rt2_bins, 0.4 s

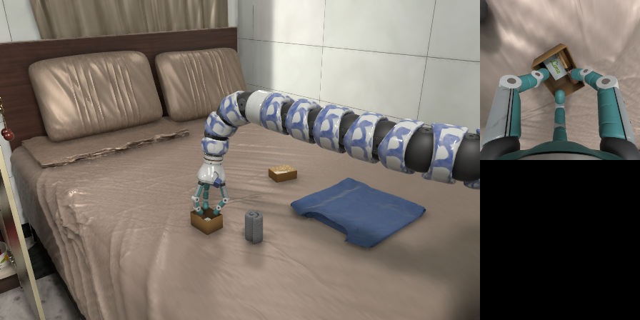R 959 -123 61, 4 20 -98, 94 32 10, 40, tips 0 -28 147, 24 14 147, -24 14 146. Camera 241 712 668, 53 -76 -38, -82 -57 -2

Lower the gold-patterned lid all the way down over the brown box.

0 125 85 148 113 105 131 29 128 101 128 152 142 128 103 142 128
